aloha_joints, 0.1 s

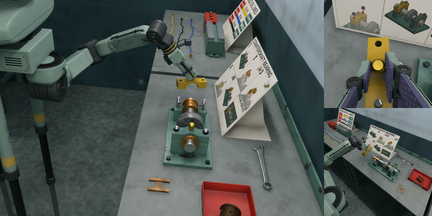R joints -85 85 63 113 -70 -86 143, 741 280 999, 63 17 -76, 26 -97 0, 19. Torso joints 619. Base. Camera 683 -1016 1651, -3 84 -55, 99 8 6
[-1.484, 1.475, 1.094, 1.968, -1.215, -1.496, 2.491, 0.16, 0.619, 0.000, 0.000, 0.000]

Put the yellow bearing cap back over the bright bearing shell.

[-1.435, 1.524, 1.039, 2.004, -1.281, -1.532, 2.472, 0.00, 0.618, 0.000, 0.000, 0.000]
